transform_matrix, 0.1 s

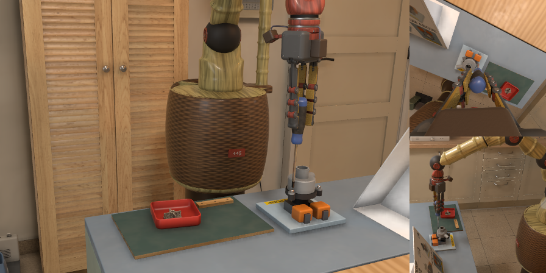R 701 -75 245, 0 2 -100, 51 -86 -1, 32. Base. Camera 1520 -568 445, -91 32 -26, 32 95 2
matrix: 0.858 0.513 0.004 0.701 0.513 -0.858 0.017 -0.075 0.012 -0.013 -1.000 0.245; gripper: 0.032
base: 0.000 0.000 0.000

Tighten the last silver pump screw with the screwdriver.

matrix: 0.502 0.865 -0.006 0.700 0.865 -0.502 0.017 -0.073 0.012 -0.014 -1.000 0.244; gripper: 0.021
